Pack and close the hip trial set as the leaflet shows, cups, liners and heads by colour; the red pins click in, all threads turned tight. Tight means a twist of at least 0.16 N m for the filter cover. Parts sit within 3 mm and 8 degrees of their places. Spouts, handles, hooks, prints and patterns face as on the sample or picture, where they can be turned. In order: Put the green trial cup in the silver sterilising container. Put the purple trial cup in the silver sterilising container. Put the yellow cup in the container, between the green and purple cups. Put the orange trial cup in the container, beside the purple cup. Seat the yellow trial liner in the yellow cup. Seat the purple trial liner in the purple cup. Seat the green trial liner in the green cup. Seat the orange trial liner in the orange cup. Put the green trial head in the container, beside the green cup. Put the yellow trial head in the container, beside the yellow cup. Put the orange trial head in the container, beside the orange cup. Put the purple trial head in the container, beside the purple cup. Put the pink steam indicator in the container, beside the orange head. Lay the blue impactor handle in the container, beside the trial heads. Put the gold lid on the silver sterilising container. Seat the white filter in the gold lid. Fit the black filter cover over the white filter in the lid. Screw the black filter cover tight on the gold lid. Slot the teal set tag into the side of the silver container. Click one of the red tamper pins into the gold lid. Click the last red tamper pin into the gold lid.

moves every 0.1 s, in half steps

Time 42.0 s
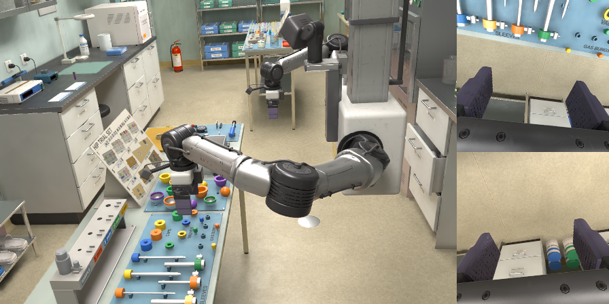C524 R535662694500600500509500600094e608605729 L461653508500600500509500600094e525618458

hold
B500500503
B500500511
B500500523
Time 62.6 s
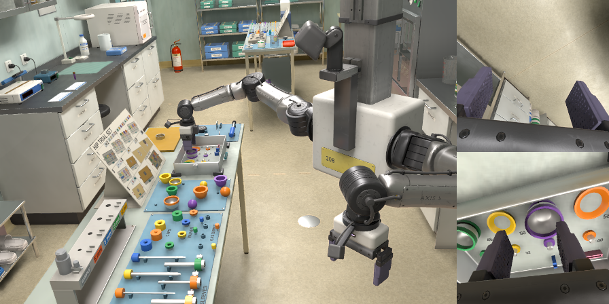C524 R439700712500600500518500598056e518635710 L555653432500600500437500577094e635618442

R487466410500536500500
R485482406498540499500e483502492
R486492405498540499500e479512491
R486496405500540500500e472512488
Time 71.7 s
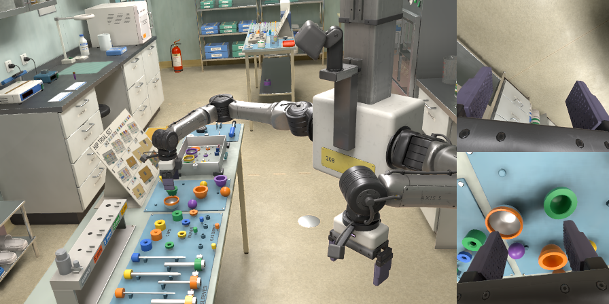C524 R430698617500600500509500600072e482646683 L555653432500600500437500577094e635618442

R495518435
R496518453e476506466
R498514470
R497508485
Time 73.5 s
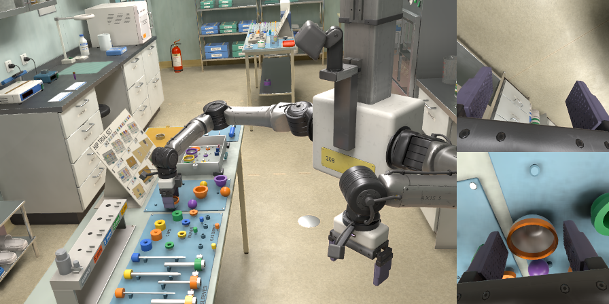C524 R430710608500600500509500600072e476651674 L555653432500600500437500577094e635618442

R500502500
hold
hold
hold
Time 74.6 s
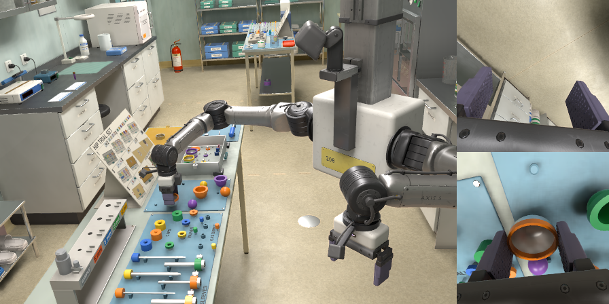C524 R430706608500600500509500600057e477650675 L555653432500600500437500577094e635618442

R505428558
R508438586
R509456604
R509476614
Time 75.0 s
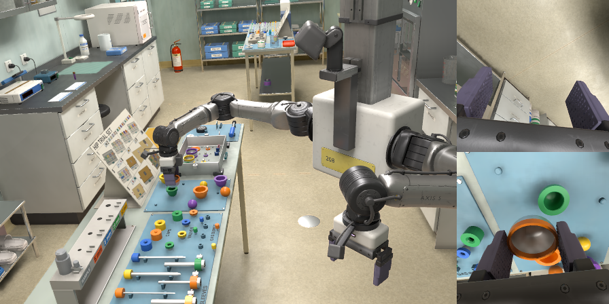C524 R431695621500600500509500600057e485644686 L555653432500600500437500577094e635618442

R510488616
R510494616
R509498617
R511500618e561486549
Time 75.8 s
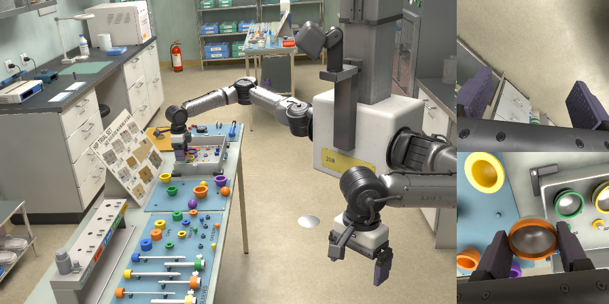C524 R436692672500600500509500600057e510637706 L555653432500600500437500577094e635618442

R509498617
R511500618
R509500617
R509500617
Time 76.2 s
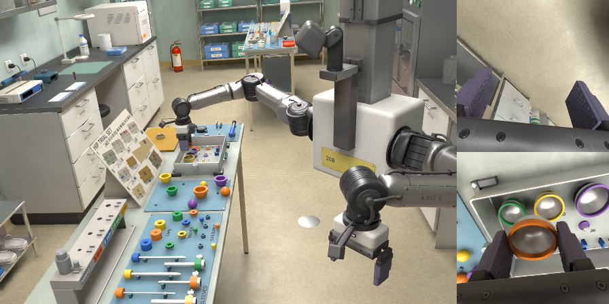C524 R438692693500600500509500600057e518634710 L555653432500600500437500577094e635618442

R509500617
R510504616
R510508616
R509516607
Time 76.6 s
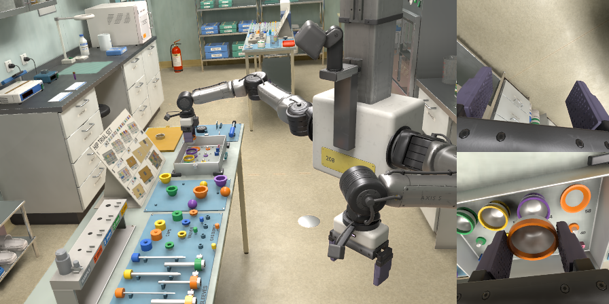C524 R440693721500600500509500600057e520634711 L555653432500600500437500577094e635618442

R508524593e490520497
R505534568
R502540542
R501536518
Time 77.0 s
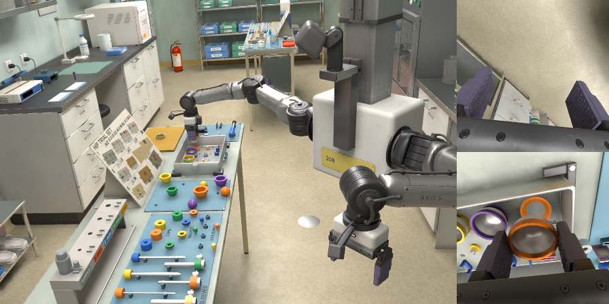C524 R442700736500600500509500600057e518638710 L555653432500600500437500577094e635618442

R499526504
R500512500
hold
hold
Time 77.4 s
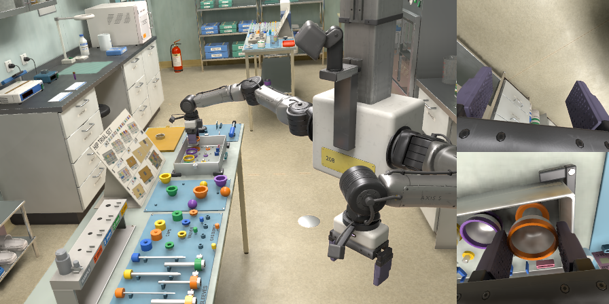C524 R442703736500600500509500600057e517639709 L555653432500600500437500577094e635618442

hold
R498512499
R498522499
R498526499
R500524500
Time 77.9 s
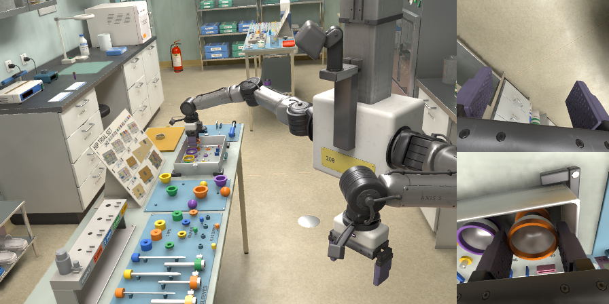C524 R441706736500600500509500600057e516640709 L555653432500600500437500577094e635618442

R500518500
R500512500
R500506500
hold
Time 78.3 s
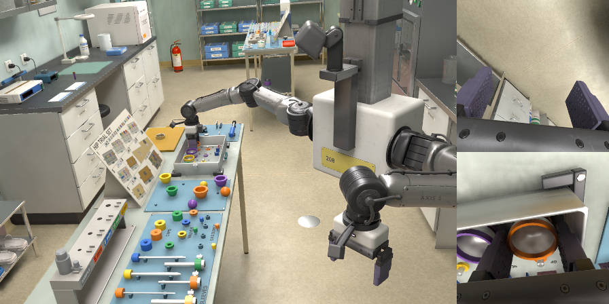C524 R441710736500600500509500600057e515640709 L555653432500600500437500577094e635618442

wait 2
R499500502500500500510
R499500502500500500503
R500490500
R500470497
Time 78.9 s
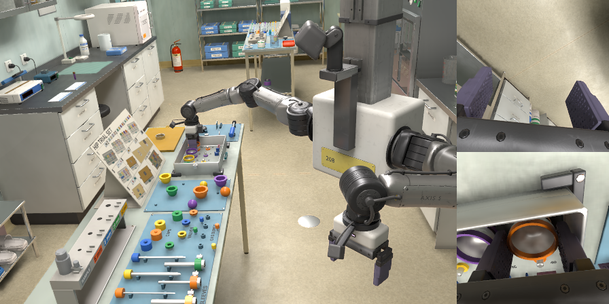C524 R441709736500600500509500600058e515640709 L555653432500600500437500577094e635618442

R495452483500500500506
R487440459
R478446429
R471462405
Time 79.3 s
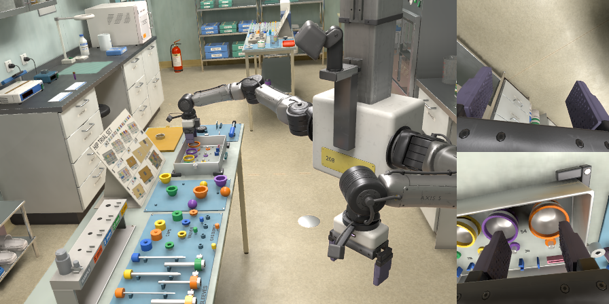C524 R439698729500600500509500600064e517637710 L555653432500600500437500577094e635618442

R468478395
R466490391
R466496391
R466500391
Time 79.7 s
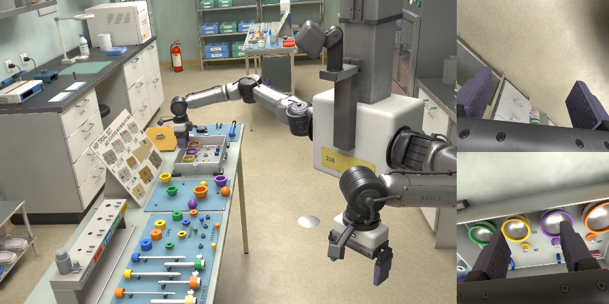C524 R432695707500600500509500600064e513636707 L555653432500600500437500577094e635618442

R466500391
R468502393
R469502391
R468504390
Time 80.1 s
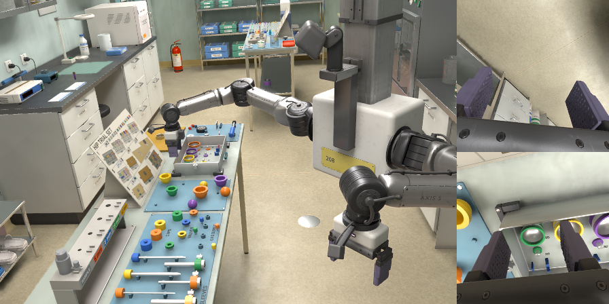C524 R425696684500600500509500600064e504638703 L555653432500600500437500577094e635618442

R468508395
R469512404
R477516420
R480518435
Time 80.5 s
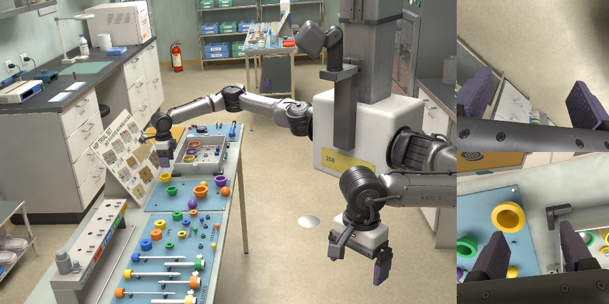C524 R419698665500600500509500600064e494641695 L555653432500600500437500577094e635618442

R486518456
R491514473
R496510486
hold
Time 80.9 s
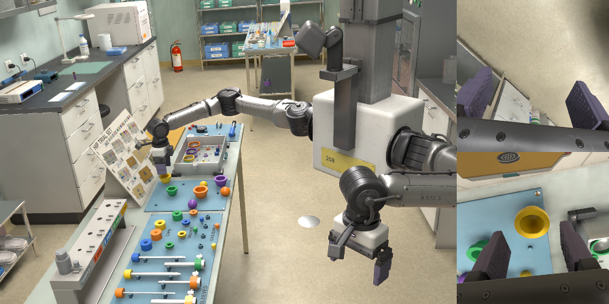C524 R417701658500600500509500600064e490643692 L555653432500600500437500577094e635618442

hold
hold
R500512500
R500526500
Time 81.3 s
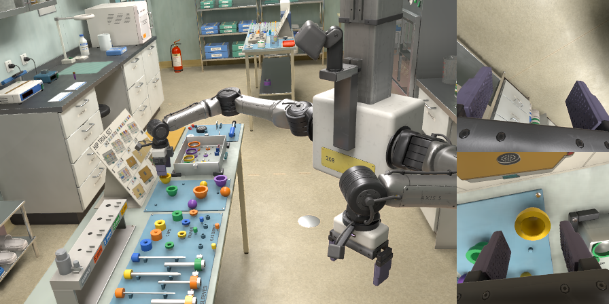C524 R417703658500600500509500600064e490643692 L555653432500600500437500577094e635618442

R501534498
R501532498
R500526500
R500516500
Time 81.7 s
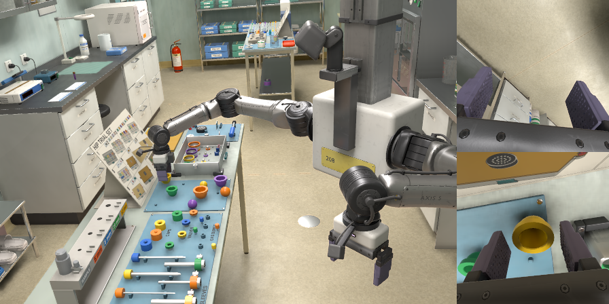C524 R417709658500600500509500600064e490644691 L555653432500600500437500577094e635618442

R500508500
hold
hold
R500500500500500500475
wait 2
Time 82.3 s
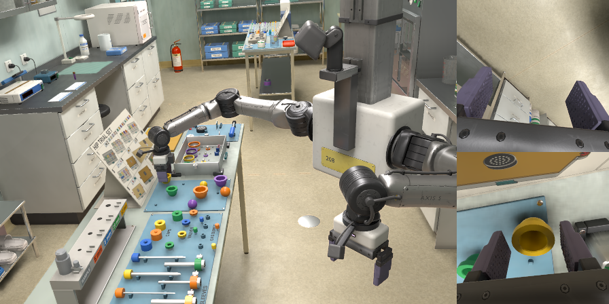C524 R417709658500600500509500600064e489644691 L555653432500600500437500577094e635618442

hold
hold
hold
hold
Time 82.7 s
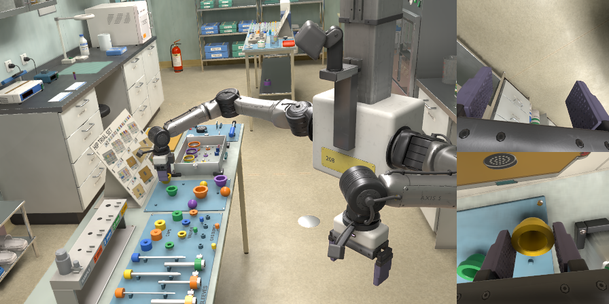C524 R417709658500600500509500600049e489644691 L555653432500600500437500577094e635618442

hold
R499482502
R502460504
R508434516
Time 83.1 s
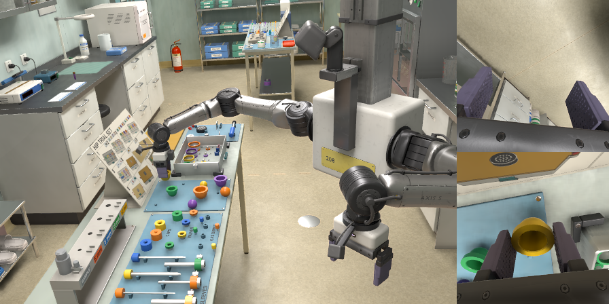C524 R417704658500600500509500600049e490644692 L555653432500600500437500577094e635618442

R515420530
R525424556e540484537
R537440576e552484544
R545464592e564484548
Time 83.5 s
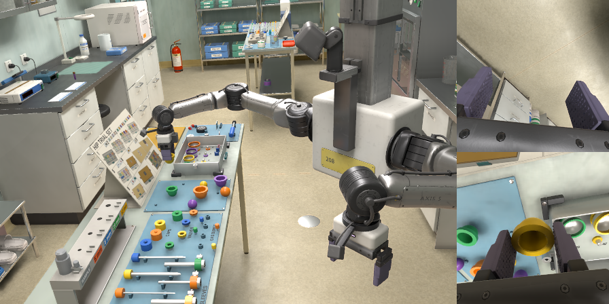C524 R423690670500600500509500600049e498640698 L555653432500600500437500577094e635619442

R548482597e568486546
R547498599
R547506599
R543516590
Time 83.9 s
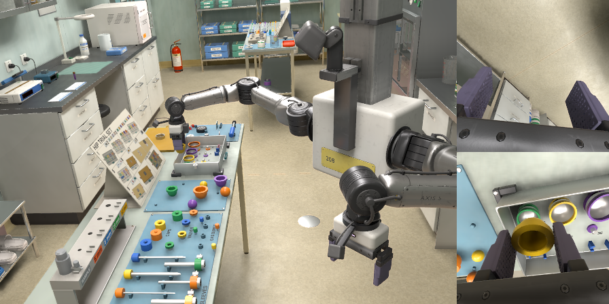C524 R433689690500600500509500600049e511637707 L555653432500600500437500577094e635618442

R539524580
R526534554
R515540530
R506534512
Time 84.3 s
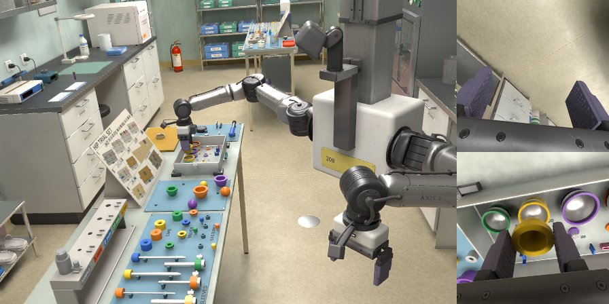C524 R438697700500600500509500600049e518636710 L555653432500600500437500577094e635618442

R502522504
R500512500
hold
hold
hold
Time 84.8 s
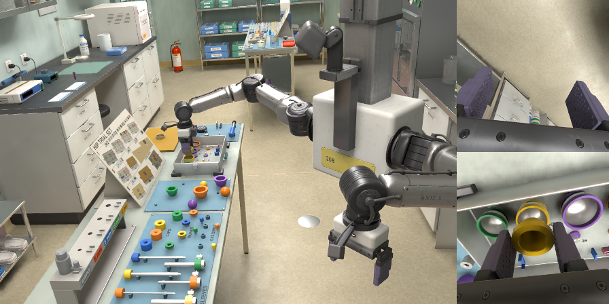C524 R438699700500600500509500600049e518636710 L555653432500600500437500577094e635618442

R500514500
R502528501
R502536501
R500534500e494508498
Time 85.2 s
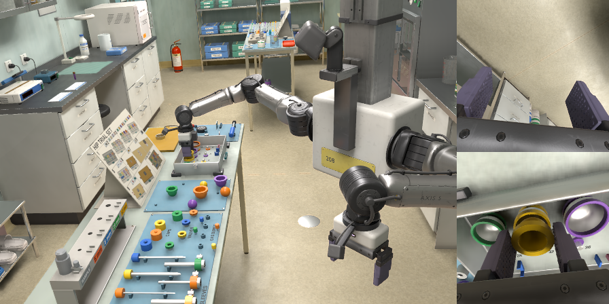C524 R438704701500600500509500600049e517636709 L555653432500600500437500577094e635618442

R500526500e496512499
R500518500
R500510500
hold
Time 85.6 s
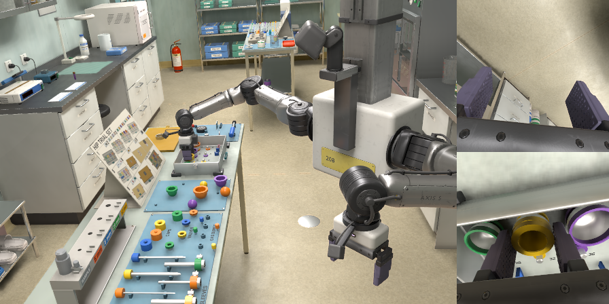C524 R438708701500600500509500600049e516638709 L555653432500600500437500577094e635618442

hold
R500500500500500500510
R500500500500500500503
R500496500
R500480500
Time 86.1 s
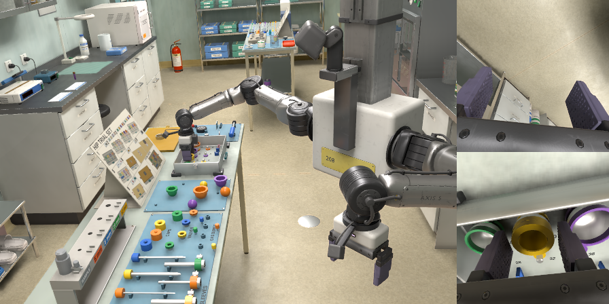C524 R438707700500600500509500600057e516638709 L555653432500600500437500577094e635618442

R504464495500500500509
R517450475
R533448449
R547458428
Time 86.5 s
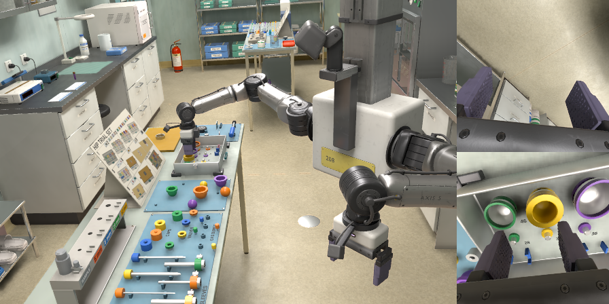C524 R442697694500600500509500600064e520636711 L555653432500600500437500577094e635618442

R556476417
R561488411e528494510
R561494408e522498507
R562498406e512500504
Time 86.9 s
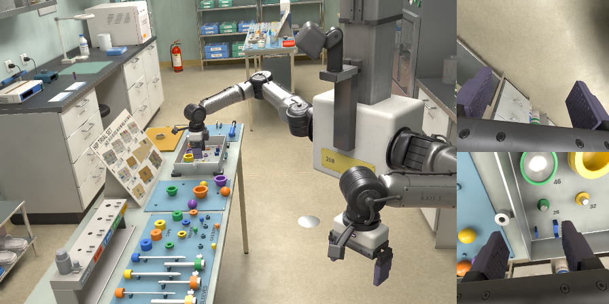C524 R455695675499600500509500600068e526634713 L555653432500600500437500577094e635618442

R561502408e506496502
R561506408e496500499
R559510409e488502496
R554510416e482502496
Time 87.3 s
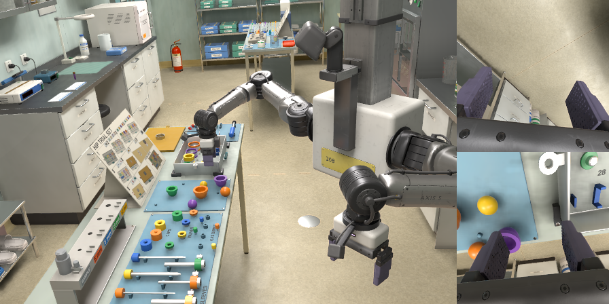C524 R467696657500600500509500600068e526634712 L555653432500600500437500577094e635618442

R550516425e476506491
R539516439e475504490
R532520454
R521512471
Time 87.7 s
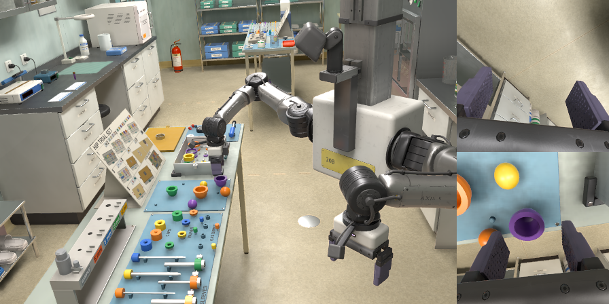C524 R474699646500600500509500600068e521635711 L555653432500600500437500577094e635619443

R512512482
R503508492
hold
hold
R500500500
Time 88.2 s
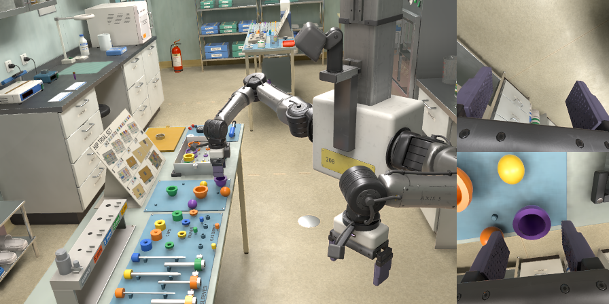C524 R475700644500600500509500600068e519635710 L555653432500600500437500577094e635619442

R500502500
R501514498
R501526498
R501532498
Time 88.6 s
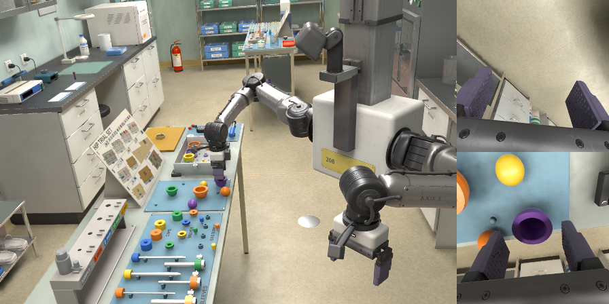C524 R475704643500600500509500600068e518635710 L555653432500600500437500577094e635619442

R498532499
R498526499
R500518500
R500508500
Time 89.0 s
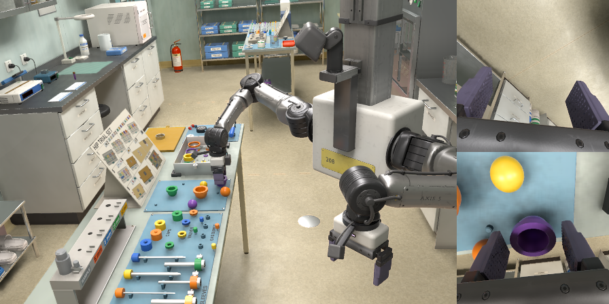C524 R475709643500600500509500600068e516635709 L555653432500600500437500577094e635619442

hold
hold
R500500500500500500475
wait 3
R500502500
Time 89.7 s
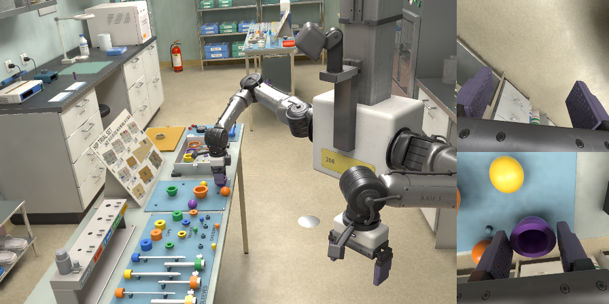C524 R475709643500600500509500600053e516635709 L555653432500600500437500577094e635619442

hold
hold
hold
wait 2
R500480503
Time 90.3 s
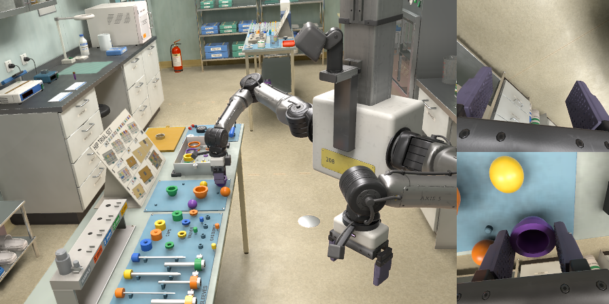C524 R475709643500600500509500600052e516635709 L555653432500600500437500577094e635619442

R497458508
R486434527e534496515
R476426550e546496519
R465436577e550492517
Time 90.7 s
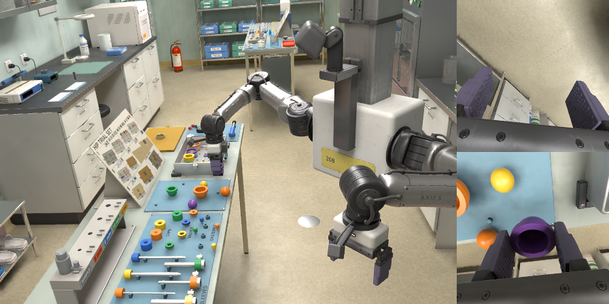C524 R472695650500600500509500600052e523634712 L555653432500600500437500577094e635618442

R456456593e547492515
R449474603e537496511
R448486604e527496508
R447494606e516496505
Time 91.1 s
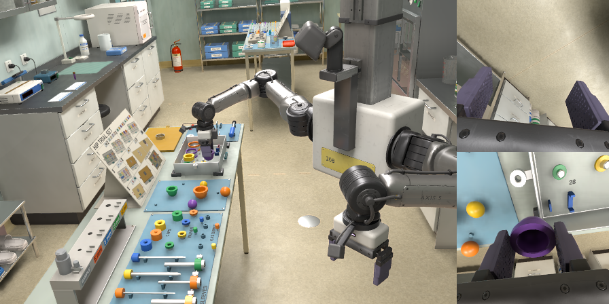C524 R463690669500600499509501600052e531633714 L555653432500600500437500577094e635618442

R448500607e504498501
R448500610e496504499
R448502607e491506498
R447504606e481506495
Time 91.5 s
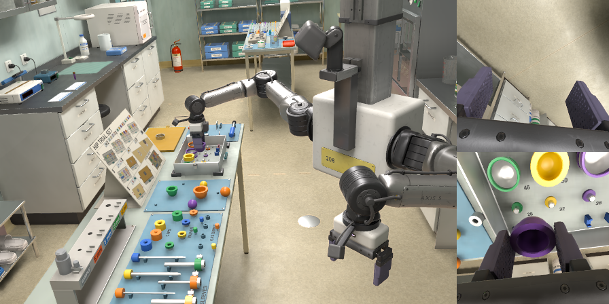C524 R451690694500600499509501600052e531634714 L555653432500600500437500577094e635618442

R447506606e471510492
R452510599
R456516590
R465524569
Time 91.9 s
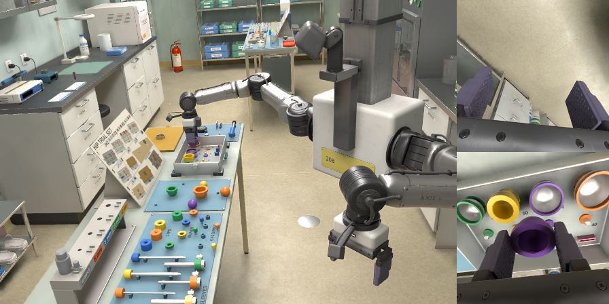C524 R442692713500600499509501600052e524635712 L555653432500600500437500577094e635618442

R474530548
R486532524
R494526508
R498514499
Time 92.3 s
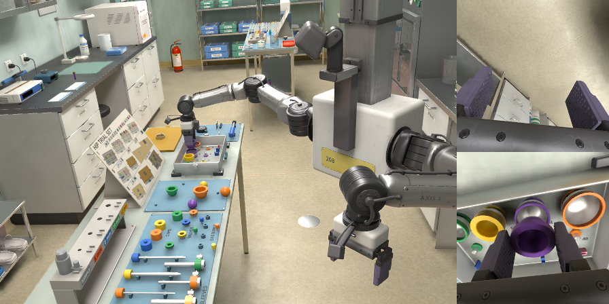C524 R440698718500600500509500600052e520637711 L555653432500600500437500577094e635618442

hold
hold
hold
R500514500
R500528500
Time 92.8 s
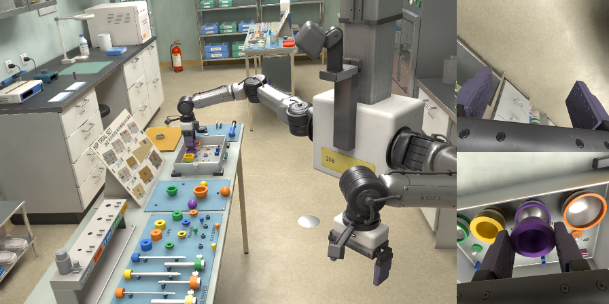C524 R440698718500600500509500600052e520637711 L555653432500600500437500577094e635618442

R500536500
R500536500
R500528500
R500518500
